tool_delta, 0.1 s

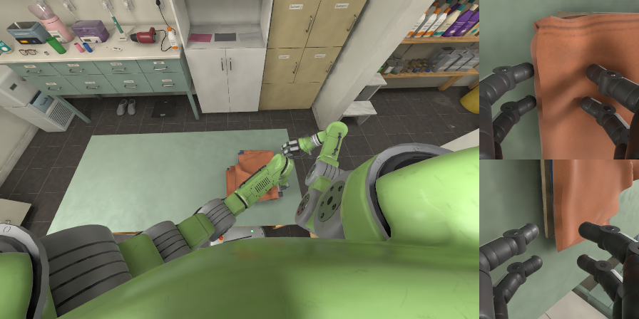R 256 765 428, -68 73 -2, -73 -68 -2, 37, tips 19 -26 147, 18 26 147, -18 26 147, -18 -26 147. L 186 810 260, 12 99 1, -99 12 -3, 47, tips 19 32 146, 18 -31 147, -18 -31 146, -18 30 146. Base. Head -12 63. Camera 870, 0 89 45, 100 0 0

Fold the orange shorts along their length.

R500500500500500500499t500500500i500500500m500500500r500500500 L500498500500500500508t500508500i500500500m500500501r500508500 B500500500
